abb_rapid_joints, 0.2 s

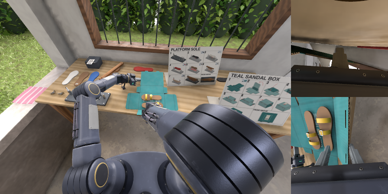R joints -86 41 -53 129 -22 11 150, 392 -26 63, 54 0 -84, -84 1 -54, 46. L joints 7 71 10 49 48 46 74, 739 34 27, 40 -82 -41, 90 44 0, 0. Torso joints 405. Base. Head 0 51. Camera 50 1 633, 63 0 -77, 0 -100 0
T_ROB_R: MoveAbsJ [-85.6,41.1,-52.7,128.6,-22.2,11.4,150.3], vmax, fine, tool0;
T_ROB_R: g_MoveTo 46.1;
T_ROB_L: MoveAbsJ [7.1,71.4,9.8,49.0,48.2,46.5,74.5], vmax, fine, tool0;
T_ROB_L: g_MoveTo 0.0;
Set_torso [404.9];
Set_base [0.0,0.0,0.0];
Set_head [-0.2,50.6];

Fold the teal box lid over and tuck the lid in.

T_ROB_R: MoveAbsJ [-90.1,32.4,-55.9,129.9,-23.4,17.4,147.9], vmax, fine, tool0;
T_ROB_R: g_MoveTo 37.1;
T_ROB_L: g_MoveTo 0.5;
Set_base [0.0,0.1,0.0];
Set_head [-0.4,50.6];
